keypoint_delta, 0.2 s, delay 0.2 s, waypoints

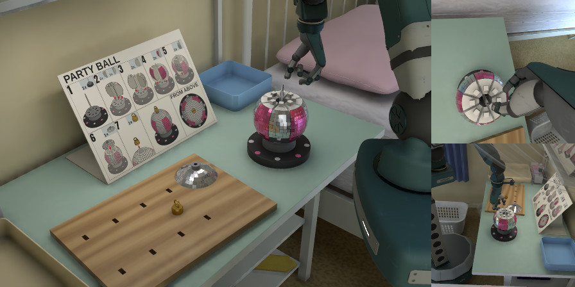R 188 598 1225, -60 80 6, 80 60 -8, 6, tips 16 39 125, 17 76 115, 6 43 82. Base. Camera 833, -1 55 84, 100 1 0

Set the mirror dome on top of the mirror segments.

R500500499429445509571555497t499449498i506528509m500562543 B500500500
